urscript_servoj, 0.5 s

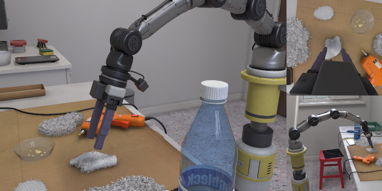R joints -12 60 9 48 -5 42 13, 684 135 66, 35 1 -94, 5 -100 0, 49. Camera 827 724 367, -39 -87 -31, -91 41 0
servoj([-0.2164, 1.0539, 0.1626, 0.8345, -0.0909, 0.7390, 0.2240])
rq_move(100)

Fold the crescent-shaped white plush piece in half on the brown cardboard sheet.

servoj([-0.2241, 0.7374, 0.2491, 1.1224, -0.0918, 0.6854, 0.2373])
rq_move(1)
